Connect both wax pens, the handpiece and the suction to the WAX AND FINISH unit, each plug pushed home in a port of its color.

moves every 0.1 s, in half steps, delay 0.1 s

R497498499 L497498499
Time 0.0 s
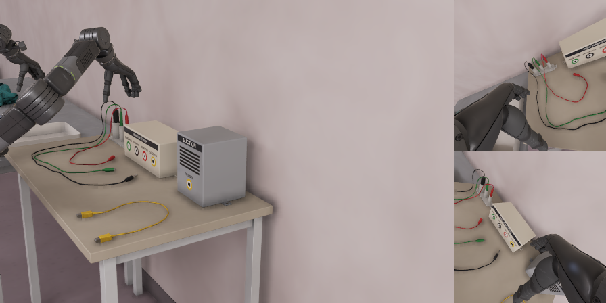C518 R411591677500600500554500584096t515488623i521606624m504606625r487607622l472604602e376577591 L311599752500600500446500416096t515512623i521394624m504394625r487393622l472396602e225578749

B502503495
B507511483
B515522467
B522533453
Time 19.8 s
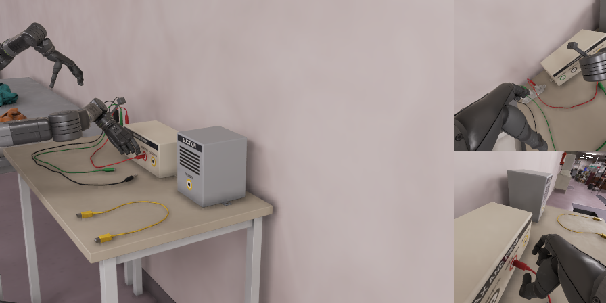C518 R413656729540587529560500420027t515517608i516577608m506543571r490542560l478540556e370612659 L340599770500600500416500445096t515512623i521394624m504394625r487393622l472396602e260578802

R477478482500490500500t501499499m500501502l500500502
R483482486500492500500r500500502
R490490493500494500500m500500501r500500502
Rr500500502l501500501
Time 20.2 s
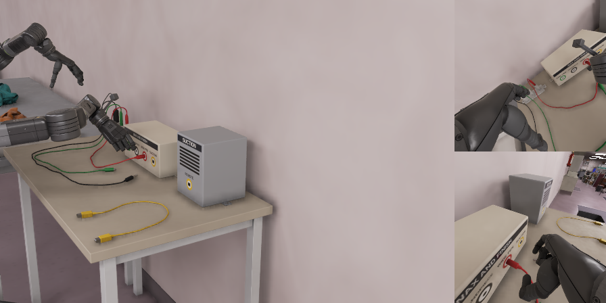C518 R409652726538587532565500424030t516516607i516578608m506544574r490540564l478539559e370610653 L340599770500600500416500445096t515512623i521394624m504394625r487393622l472396602e260578802

hold
hold
R497496499
hold
hold
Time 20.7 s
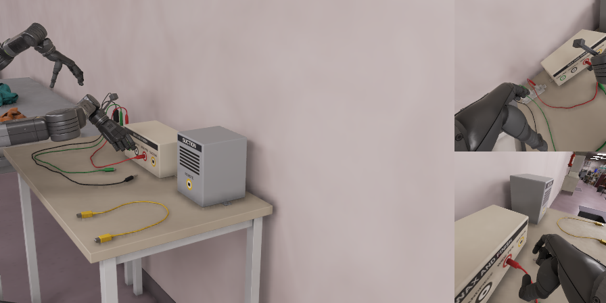C518 R409652727537587532566500425030t516516607i516578608m506543574r490540566l479539560e370609652 L340599771500600500416500445096t515512623i521394624m504394625r487393622l472396602e260578802

hold
R479504498500508500500
R459510497500518500500e497494523
R440516499500524500500e493482538
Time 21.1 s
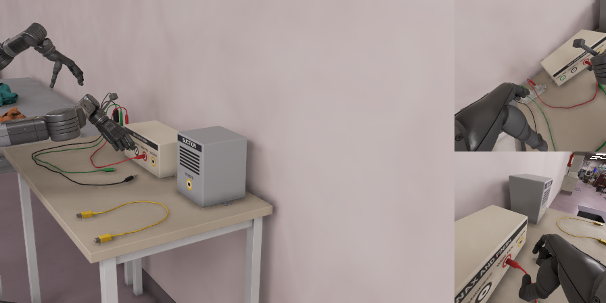C518 R408653726538587532564500423030t516516607i516578608m506543574r490540566l479539560e370609653 L340599770500600500416500445096t515512623i521394624m504394625r487393622l472396602e260578802

R429518499500530500500e489472544
R427524498500532500500e486468550
R430528496500532500500e484474556
R435534497500534500500e484482556
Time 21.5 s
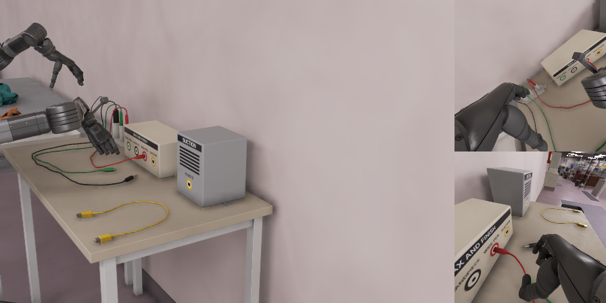C518 R394657726544587524547500412030t516516607i516578608m506543574r490540566l479539560e368604662 L340599771500600500416500445096t515512623i521394624m504394625r487393622l472396602e260578802

R437540498500532500500e482484557
R453532497500528500500e484486547
R468520497500522500500e483484534
R481512497500514500500e488488523
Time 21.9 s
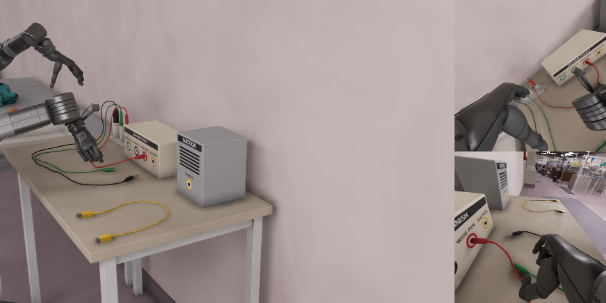C518 R382665725549586513526500404030t516516607i516578608m506543574r490540566l479539560e365601673 L340599771500600500416500445096t515512623i521394624m504394625r487393622l472396602e260578802

R490506498e492492512
R495502498e496496506
Re499500503
R500494500501500502500
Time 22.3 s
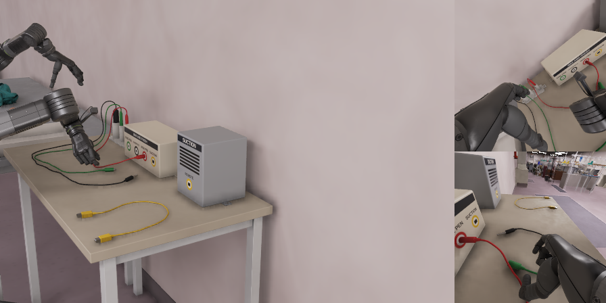C518 R380667725550586510520500402030t516516607i516578608m506543574r490540566l479539560e363599676 L340599771500600500416500445096t515512623i521394624m504394625r487393622l472396602e260578802

hold
hold
hold
R512504501t500502500i500498500e494492507
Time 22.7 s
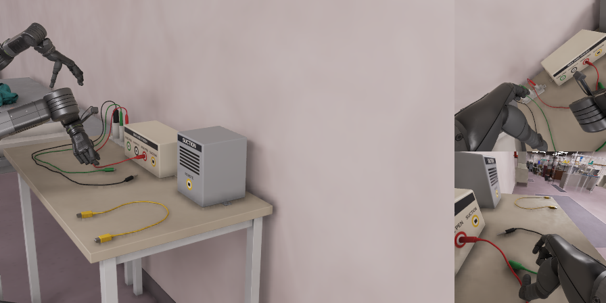C518 R380667725549587510520500402030t516516607i516578608m506543574r490540566l479539560e363599676 L340599771500600500416500445096t515512623i521394624m504394625r487393622l472396602e260578802

R521510502t501508499i501492500e491484509
R519518503t500507500i500498500
R512524501t500509498i501491497m500500498r500500498l500500498
R504530500t500501500i500497500m499500500r500500501l500499500
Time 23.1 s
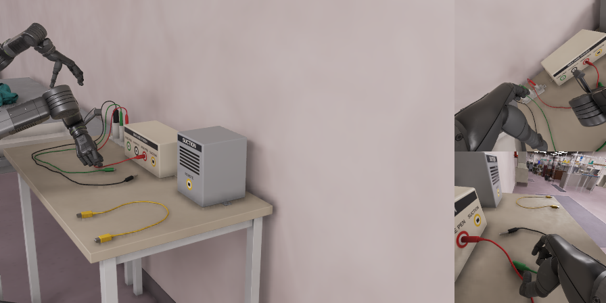C518 R383669725549587510520500402022t517521607i516573608m506543574r490540566l479539560e362597677 L340599771500600500416500445096t515512623i521394624m504394625r487393622l472396602e260578802

R502530499i500495501m500500501r500500501
R506524499t500499500i500498501m500500501l500500501
R513516501t500503500i500498500
R516508502t500507498i501492497m500500498r500501498l500501499
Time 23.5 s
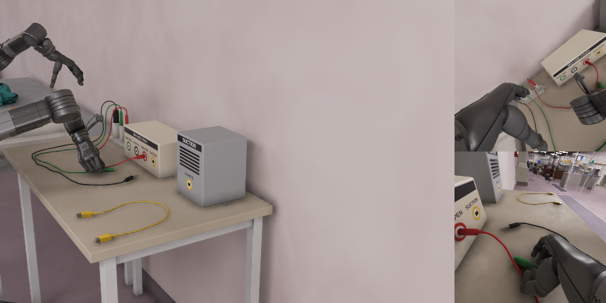C518 R384676726549587510520500402018t517523606i517569608m506543574r490540566l479539559e363601679 L340599771500600500416500445096t515512623i521394624m504394625r487393622l472396602e260578802

R512502501t501501500i500499500m500501500r499500500l501500500
Rt501503500i501496499m500500499r500500499l500500499
R504500498t500499501i499504501m500500501r500500501l500500501
Rt500499502
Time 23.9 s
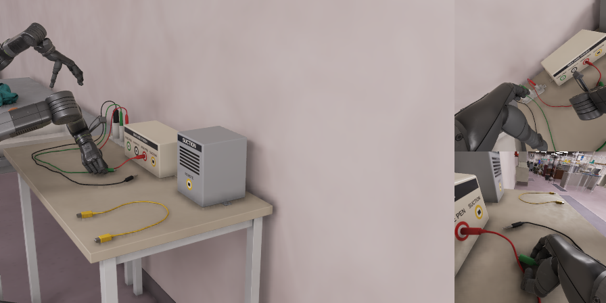C518 R387677726549587510520500402012t517527605i518565607m506544573r490540566l479539559e363602679 L340599771500600500416500445096t515512623i521394624m504394625r487393622l472396602e260578802

Rt500498502
R499500498m500500501
Rt500501501i500497501
Rt500504500i500495500
